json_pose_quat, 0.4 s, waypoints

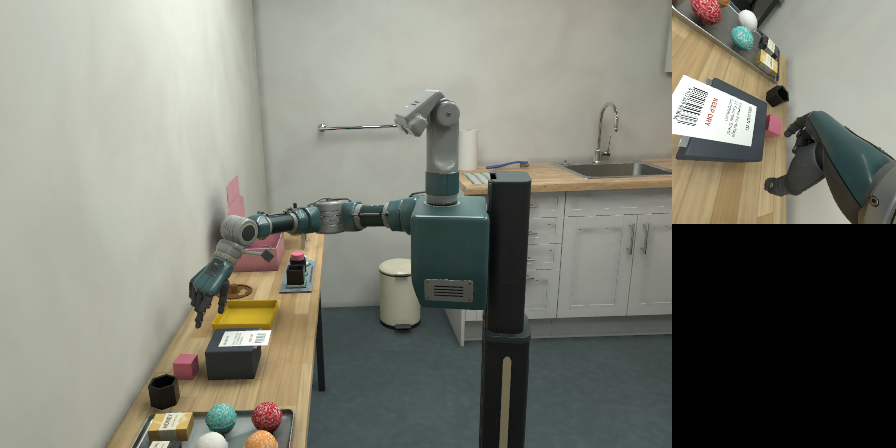R 606 92 934, 24 -5 -97, 21 98 1, 49, tips 15 3 125, 15 90 125, 6 44 74, -10 40 66, -21 39 59. Base. Camera 8 1229 1501, 22 -94 -27, -97 -22 -4
{"arm": {"position": [0.606, 0.092, 0.934], "rotation": [0.124, 0.105, 0.987, -0.010], "gripper": 0.049, "thumb": [0.015, 0.003, 0.125], "index": [0.015, 0.090, 0.125], "middle": [0.006, 0.044, 0.074], "ring": [-0.010, 0.040, 0.066], "little": [-0.021, 0.039, 0.059]}, "base": [0.000, 0.000, 0.000]}

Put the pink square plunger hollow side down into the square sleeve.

{"arm": {"position": [0.625, 0.183, 0.910], "rotation": [0.179, -0.052, 0.982, 0.012], "thumb": [0.015, 0.003, 0.124], "index": [0.015, 0.091, 0.125], "ring": [-0.010, 0.040, 0.065], "little": [-0.022, 0.040, 0.059]}}
